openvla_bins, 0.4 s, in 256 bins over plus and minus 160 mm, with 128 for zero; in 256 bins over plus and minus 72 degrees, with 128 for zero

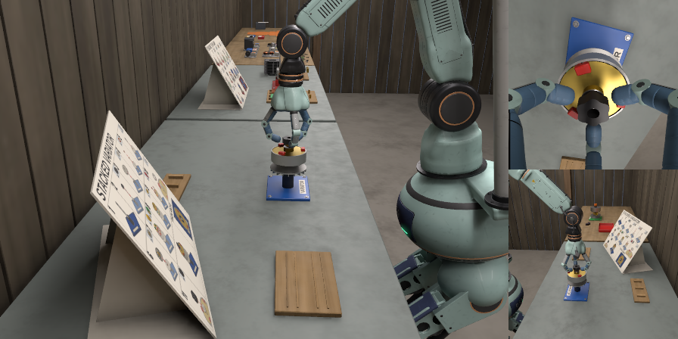R 88 -67 1212, 0 93 36, 94 12 -31, 43, tips 0 -30 133, 26 14 132, -25 15 133. Base. Camera 512, 0 -93 -37

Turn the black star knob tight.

128 128 128 128 128 128 59 128 132 128 125 127 128 131 126 128 128 128 128
